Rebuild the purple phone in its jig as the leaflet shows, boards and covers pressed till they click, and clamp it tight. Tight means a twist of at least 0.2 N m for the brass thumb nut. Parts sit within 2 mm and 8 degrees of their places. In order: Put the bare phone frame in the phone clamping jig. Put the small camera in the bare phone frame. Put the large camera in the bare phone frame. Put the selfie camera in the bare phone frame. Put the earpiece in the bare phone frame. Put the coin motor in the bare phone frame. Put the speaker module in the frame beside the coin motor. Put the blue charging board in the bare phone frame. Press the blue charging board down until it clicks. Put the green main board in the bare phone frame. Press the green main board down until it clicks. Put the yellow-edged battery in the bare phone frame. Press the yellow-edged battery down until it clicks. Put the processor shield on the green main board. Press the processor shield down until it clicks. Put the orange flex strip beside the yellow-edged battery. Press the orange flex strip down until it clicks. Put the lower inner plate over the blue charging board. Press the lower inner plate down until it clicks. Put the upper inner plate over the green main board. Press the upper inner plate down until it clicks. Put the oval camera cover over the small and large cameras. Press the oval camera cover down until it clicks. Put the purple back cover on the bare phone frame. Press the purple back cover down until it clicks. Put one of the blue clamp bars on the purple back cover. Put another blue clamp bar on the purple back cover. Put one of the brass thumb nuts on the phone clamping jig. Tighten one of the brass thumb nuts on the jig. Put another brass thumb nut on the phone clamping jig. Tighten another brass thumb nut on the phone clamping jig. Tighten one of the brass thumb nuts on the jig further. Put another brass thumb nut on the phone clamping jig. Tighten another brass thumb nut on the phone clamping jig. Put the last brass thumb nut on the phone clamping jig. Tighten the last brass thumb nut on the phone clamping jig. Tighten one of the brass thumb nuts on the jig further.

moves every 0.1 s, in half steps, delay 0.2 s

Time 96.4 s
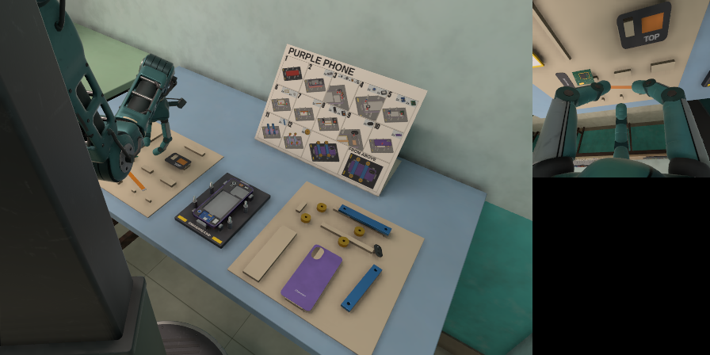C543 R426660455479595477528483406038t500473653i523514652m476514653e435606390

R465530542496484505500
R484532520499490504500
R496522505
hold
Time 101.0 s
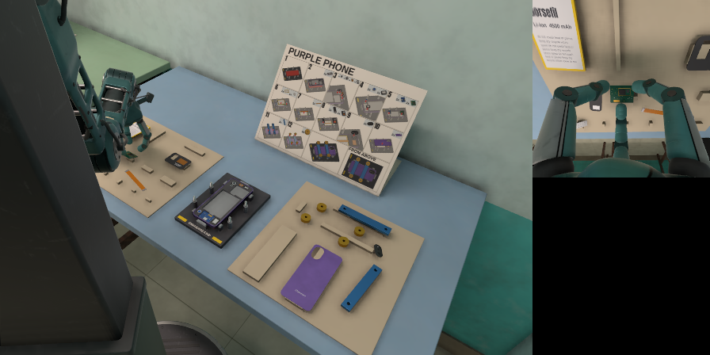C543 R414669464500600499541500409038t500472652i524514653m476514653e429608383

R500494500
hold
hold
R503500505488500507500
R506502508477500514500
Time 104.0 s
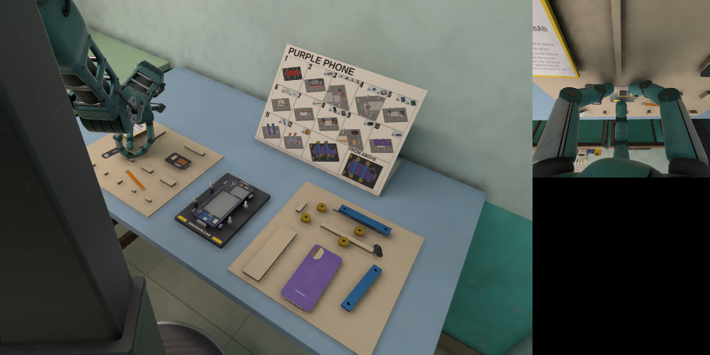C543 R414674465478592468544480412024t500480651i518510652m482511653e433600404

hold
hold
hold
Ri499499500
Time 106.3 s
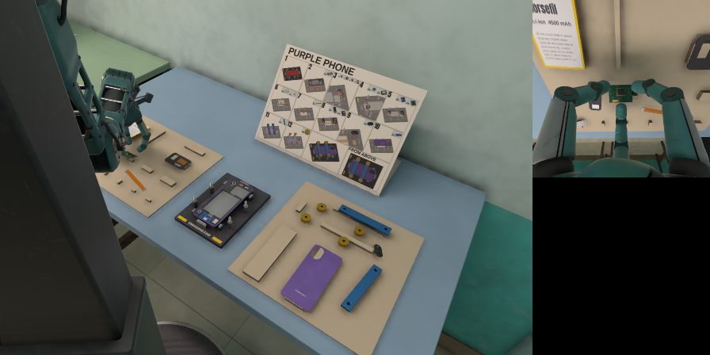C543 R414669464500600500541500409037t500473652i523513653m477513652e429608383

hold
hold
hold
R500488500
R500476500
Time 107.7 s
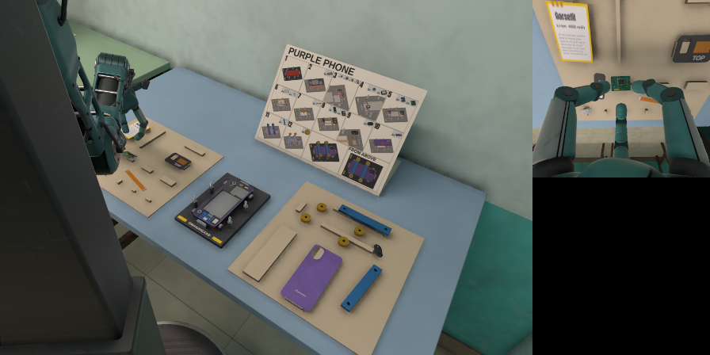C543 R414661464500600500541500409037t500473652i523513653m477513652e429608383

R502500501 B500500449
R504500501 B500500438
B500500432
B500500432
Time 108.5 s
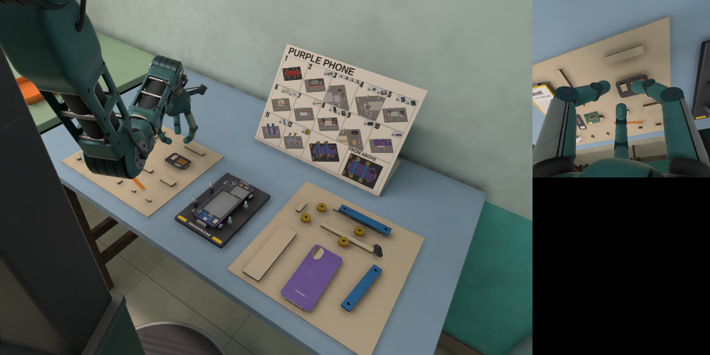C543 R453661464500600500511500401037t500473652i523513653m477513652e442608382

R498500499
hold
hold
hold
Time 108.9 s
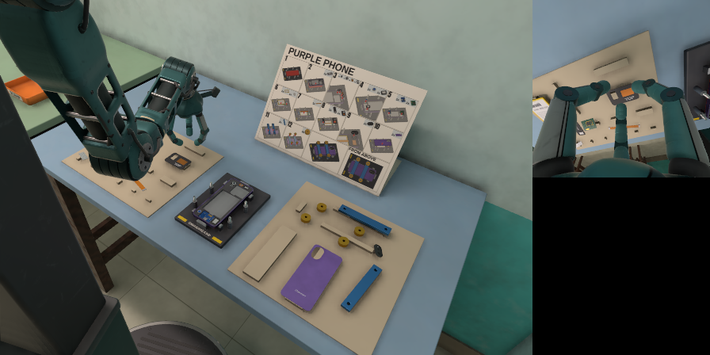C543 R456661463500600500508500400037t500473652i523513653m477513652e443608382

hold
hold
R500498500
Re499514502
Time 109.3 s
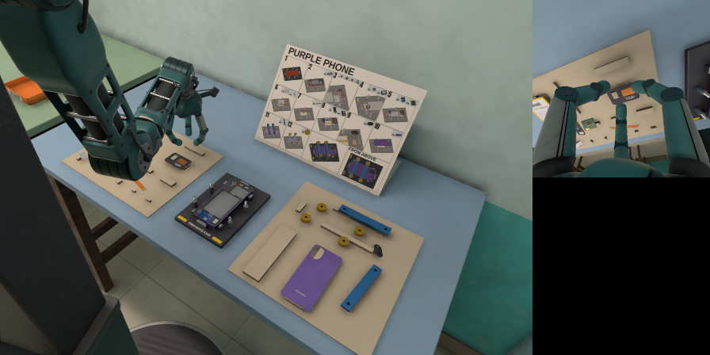C543 R456661463500600500508500400037t500473652i523513653m477513652e443608382

Re501524502
Re501528504
R500500500e501522504
R500502500e501516502
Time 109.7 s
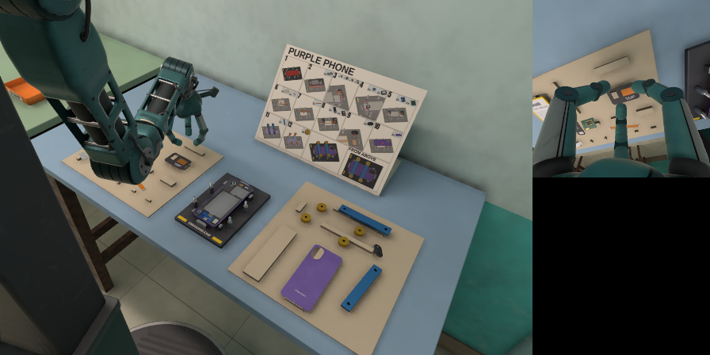C543 R456661464500600500509500400037t500473652i523513653m477513652e443612382

hold
hold
hold
hold
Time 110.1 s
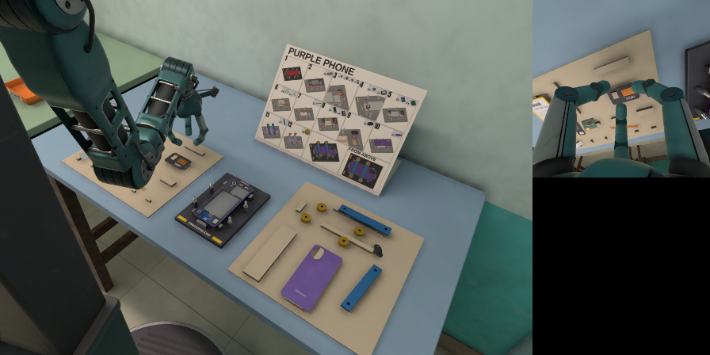C543 R456661464500600500508500400037t500473652i523513653m477513652e443614383

hold
R500502500e501492498
Re499482498
Re499474496
R500500500e499474496
Re499478498
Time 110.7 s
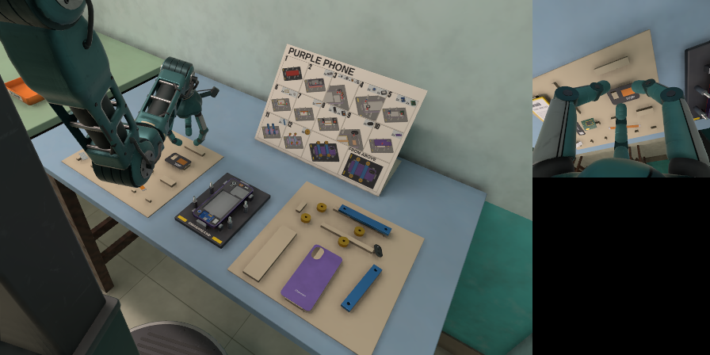C543 R456661464500600500508500400037t500473652i523513653m477513652e443611382

hold
hold
hold
R500498500
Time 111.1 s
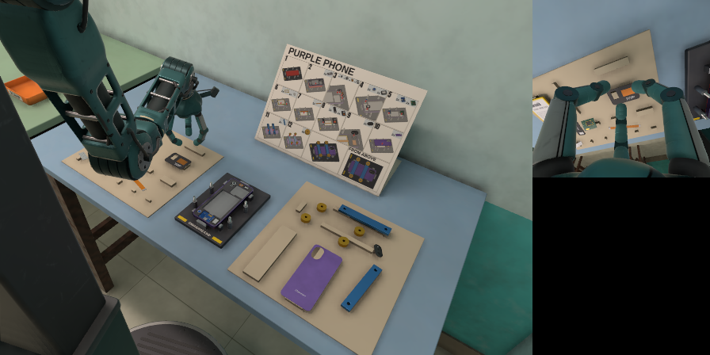C543 R456661464500600500508499400037t500473652i523513653m477513652e443608382

hold
Rt500501500i498499499m501500500
R486496498500496500500t500505500i495497499m504498500
R466494497500490500500i495497500
R437494495500478500500t500505500m504498500
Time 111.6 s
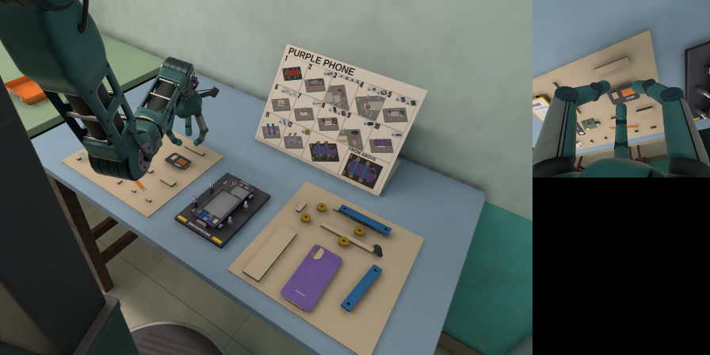C543 R456661464500600500509500400036t500473652i522513653m477513652e443608382

R413496492500464500500t500505500i496498500m504498500
R403498491500452500500t500505500i495497500m504498500
R403500489500446500500t500505500i495497500m504498500
R405500492499444502500t500505500i495497500m504497500
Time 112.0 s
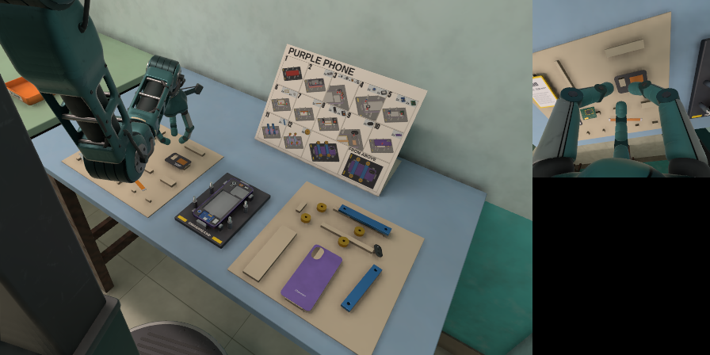C543 R442660462501600500528499404024t500480652i517510653m482511652e440609380

R405502492499444502500t500505500i495497500m504497500
R410506494499450502500t500505500i495497500m504497500
R419514492499460502500t500505500i495497500m505497500
R443522494499472502500t500505500i495497500m505497500
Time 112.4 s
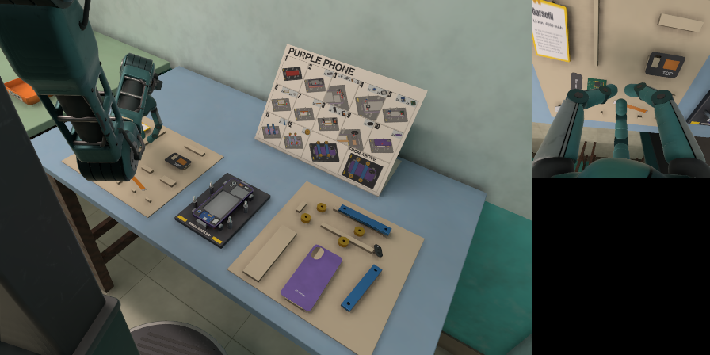C543 R421660460501600500564499423012t500486652i511507653m486508653e437608381

R469528498499482502500t500505500i495497500m505497500
R490522499t500505500m505497500
Rt500505500i497498499m505497500
Rt500504498i494496496m505497497
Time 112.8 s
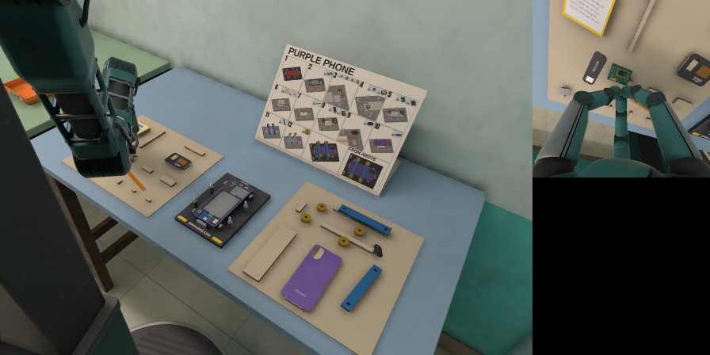C543 R411665459501600499577499436001t500491653i507504654m491505653e435608383

R500500500502500501500t500505497i492496496m507496496
Rt500505497i493496496
Rt500506498i493496496
R502510501
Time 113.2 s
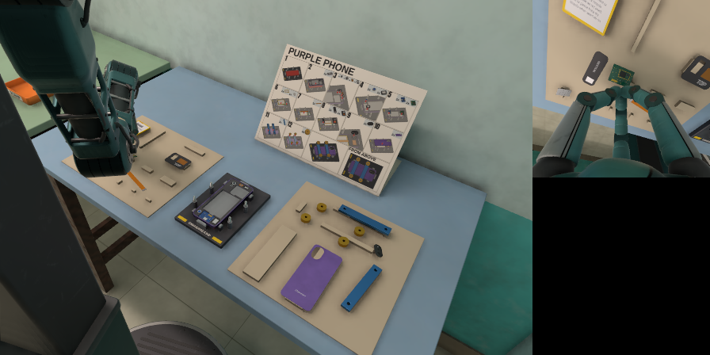C543 R411665459500600500577500436000t500492653i506504654m493504653e435608382

R504526501
R502532501
R501526502
R500518500t500505497
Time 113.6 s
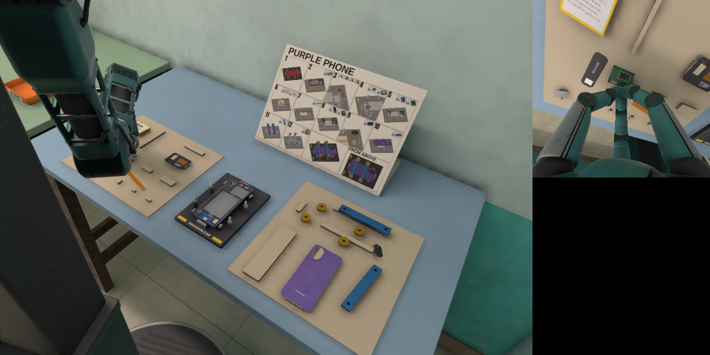C543 R411669459500600500577500436000t500493654i506504654m493504653e435608382

R500514500
R501510504
R503504511t500506497i492496496
R503502513i492495496m507496496
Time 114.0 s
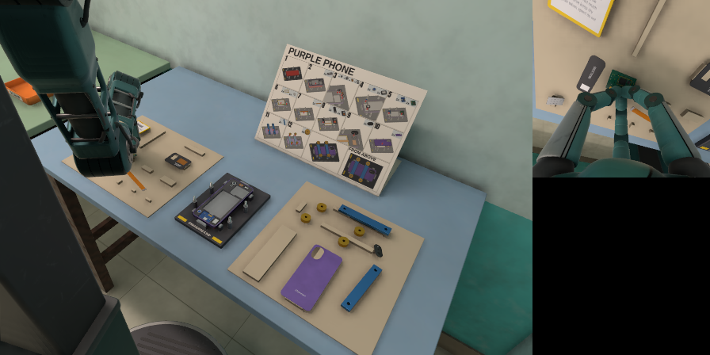C543 R411673459500600500577500436000t500493653i506504653m493504653e435608383

R504502516m508496496
R503502518
R503502518i490494495
R503494513t500505498i492495496m506497497
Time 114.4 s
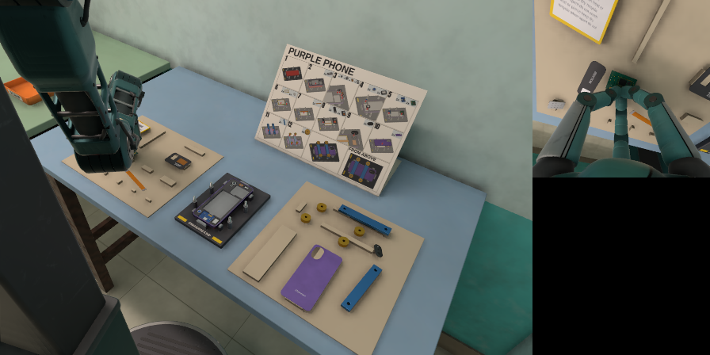C543 R412673462500600500577500436000t500493653i506504654m493504653e435607386

R501482504t500501498i497499497m502499498
R500482500t500497499i502501498m498501499
Rt500497499i504502498m498501499
Rm498501500
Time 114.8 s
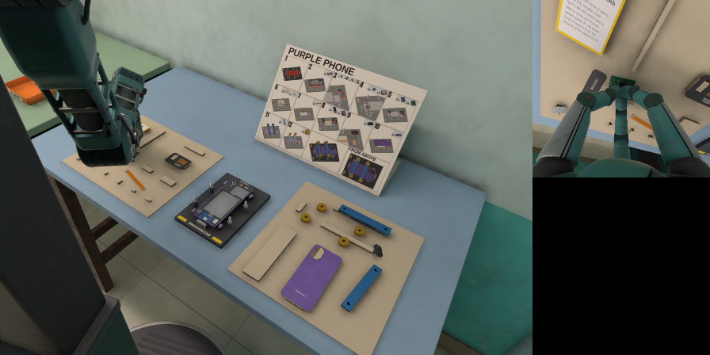C543 R412671464500600500577500436000t500492653i507504654m493504653e435607387

Ri502501500
Rt500499500m499501500
R501492502t500493500i506503500m494503500
R503480505500502500500t500488500i510506500m489506500
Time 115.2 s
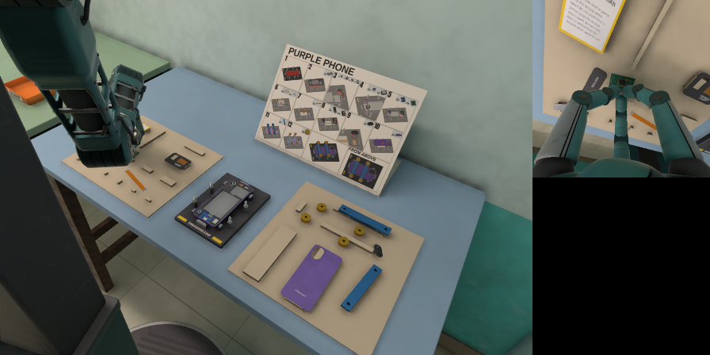C543 R412670464500600500577500436005t500489652i510506652m491505653e435607387

R502478509500512500500t500485500i513508500m487508500
R502486509500524500500
R500494506500532500500
R501498504500534500500
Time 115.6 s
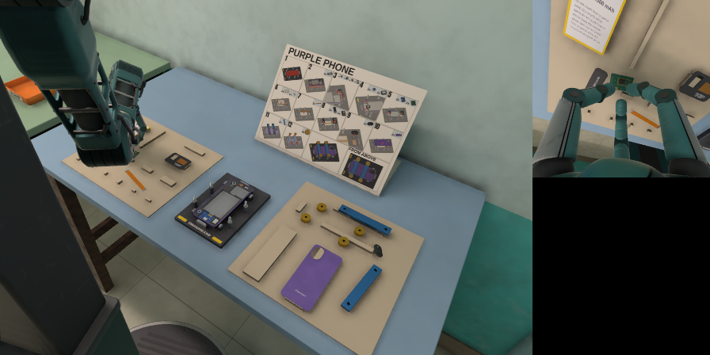C543 R413667465500600500573500432030t500476652i520511652m480511652e435607388

R501498504500532500500
R501500504500530500500
R501500504500524500500
R501500504500518500500
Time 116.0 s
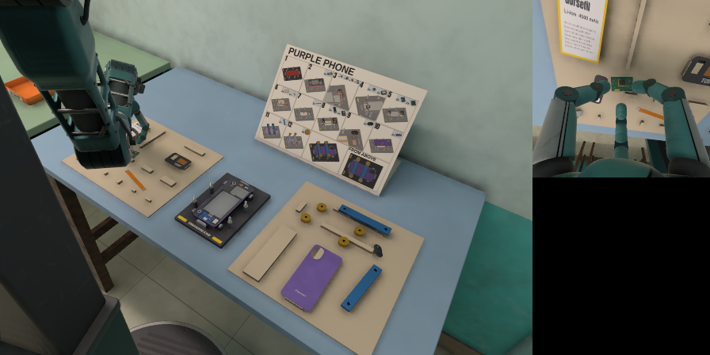C543 R413667466500600500555500417038t500473652i524514652m477514652e434607387

R501500502500510500500
hold
hold
R501500498t500504500i497498500m503498500
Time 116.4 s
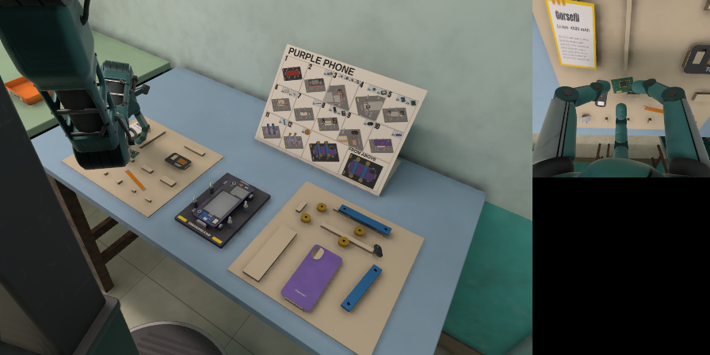C543 R413667467500600500545500411038t500473652i524514652m477514652e434607387

R499502498500502500500t500505500i496498500m504497500
R499502496
R499502496t500505500i496498500m504497500
R499502496t500505500i496498500m504497500
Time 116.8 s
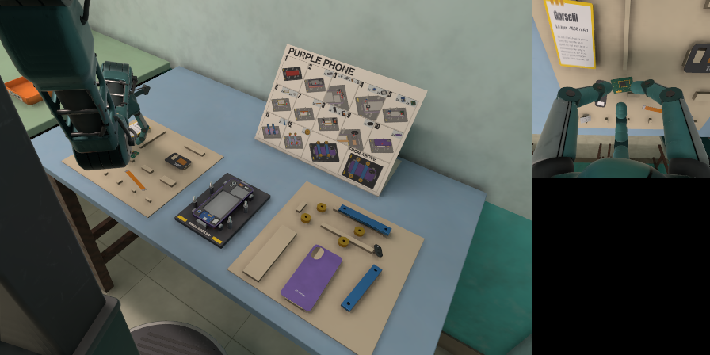C543 R413667467500600500544500410030t500477652i521512652m480512653e434607386

Rt500505500i496498500m504497500
R499502496500502500500t500505500i496498500m505497500
Rt500505500i496498500m505497500
R499502496t500505500i496498500m505497500
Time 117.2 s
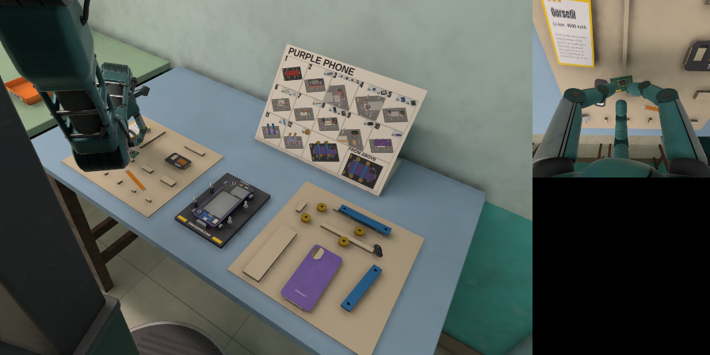C543 R413667466500600500544500410019t500483652i516509652m485509653e434607385

R499502498t500505500i496498500m505497500
R499502496t500505500i496498500m505497500
R499502496500502500500t500505500i496498500m505497500
Rt500505500i496497500m505497500
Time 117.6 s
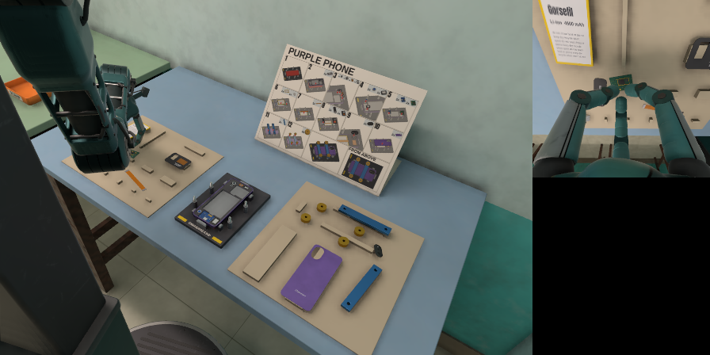C543 R413668465500600500544500410007t500489652i512507652m490506653e434607385

Rt500505500i496497500m505497499
Ri495497500m504498499
Ri495497500
R501502502t500504498i496498498m506496497
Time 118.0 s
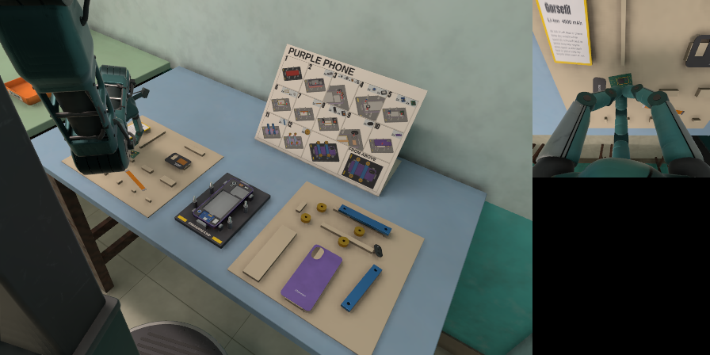C543 R412668465500600500543500410000t500493654i508505653m493504654e434608384

R501516502t500506497i495497496m508495496
R500528500m507496496
R500530500t500506497i495497497m507496496
R500524500
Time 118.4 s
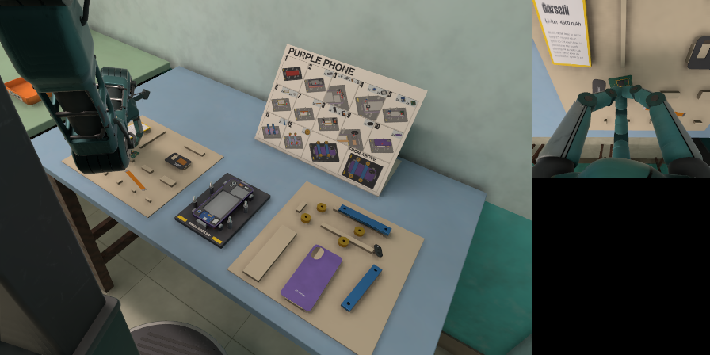C543 R413671465500600500543500410000t500493653i508504653m493504654e434607385

R500518500m507496496
R502514499
R511508499
R521508498t500506497i493496496m508495495
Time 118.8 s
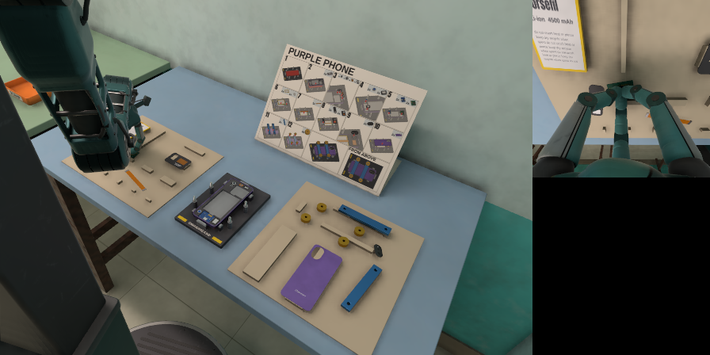C543 R413674465500600500543500410000t500494653i508504653m493504654e434607385

R528508497t500507497m509495495
R530508498
R530508496
R530508496
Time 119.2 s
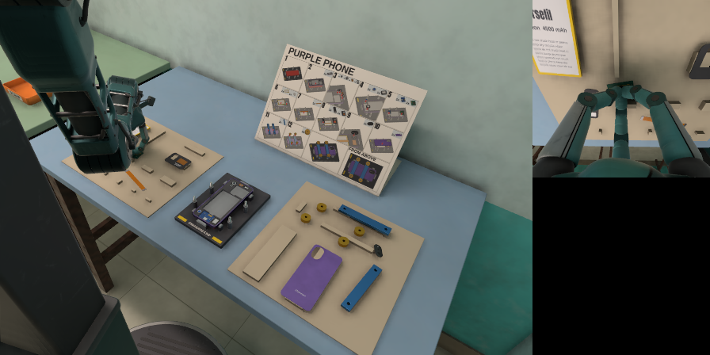C543 R417675465499600501543501410000t500494653i507504653m493504654e435608384

R528508495
R526506495
R520498495t500504497i496497497m506497496
R509490496t500499499i499500499m501500498
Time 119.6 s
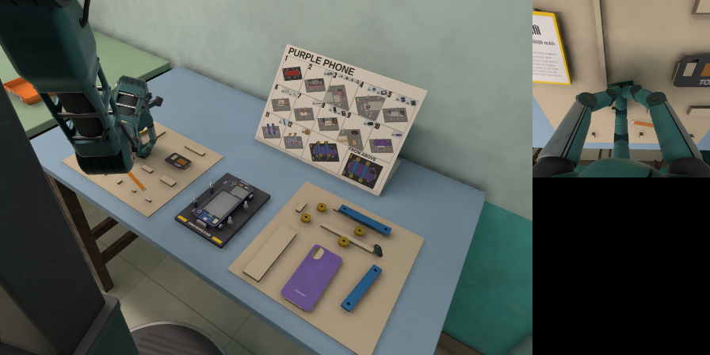C543 R422674465499600501543501410000t500494653i507504653m493504654e436608384

R502488499t500496499i502501500m497502499
Rt500496500i502501500
hold
hold
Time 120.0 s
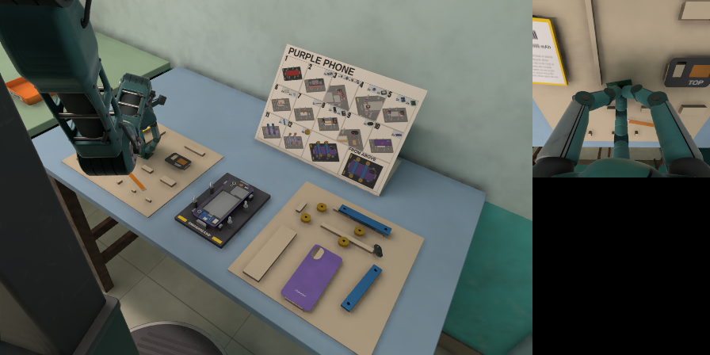C543 R424673464500600500543500410003t500490652i509505652m491505653e437608383

R497476503502500499500t500498500i502501500m498501500
R496456507504496499500t500492500i507504500m493504500
R495464509506472500500t500487500i512507500m489507500
R499484512507446498500t500486500i513507500m488507500
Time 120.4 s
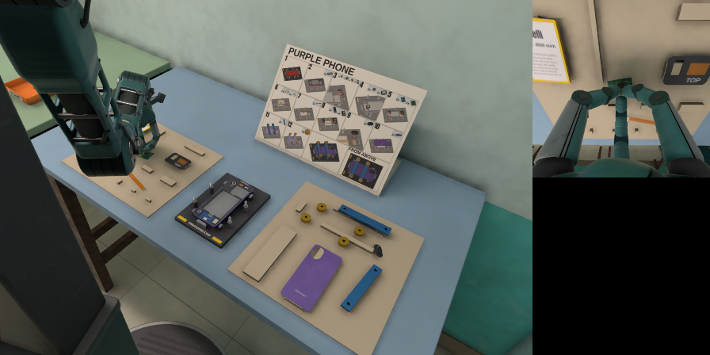C543 R423668465500600502544502410009t500486653i511506652m489506652e437608383

R500496515507434496500m491505500
R501498513505430495500
R501500513505430495500
R501500511505430495500
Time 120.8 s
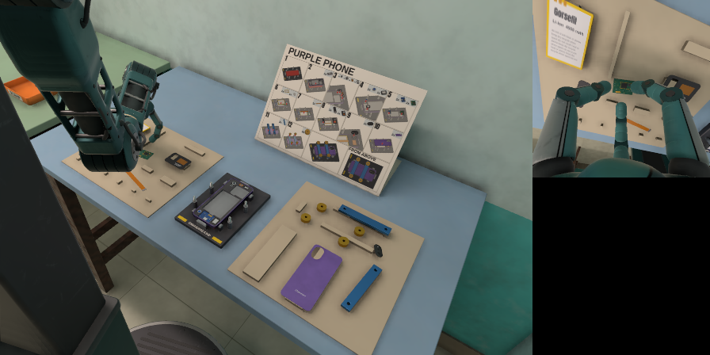C543 R423666468501600507578504437037t500473653i523513652m477513652e438607387

R502500509504430495500
R500500508504430493500
R500502508504430493500
R500504508502430492500
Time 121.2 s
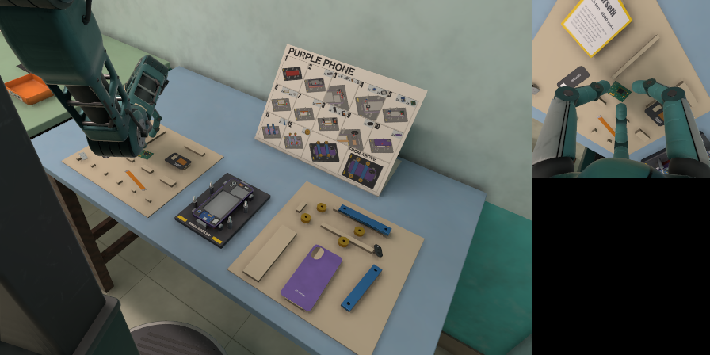C543 R423666470501599511599501483038t500473653i524514652m477514652e439604395

R500504508502430492500
R500504506502430492500
R499504504503430490500
R499504504503430490500
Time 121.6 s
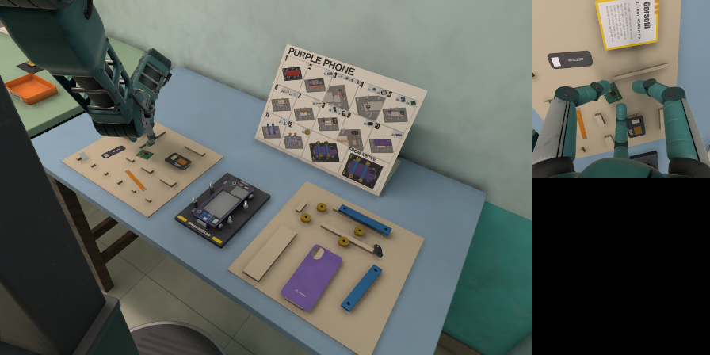C543 R423667471500599513594496534038t500473653i524514652m477514652e439599404

R497504503501430490500
R496502505500430492500
R496502505500430492500
R497502503501430490500
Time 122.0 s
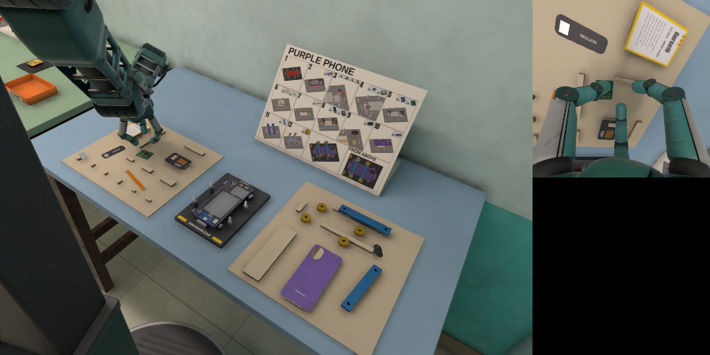C543 R422668472499599515565489575038t500472653i524514652m477514652e437594413

R498502501503432490500
R496502501503432490500
R496502501501430490500
R495500503501430490500
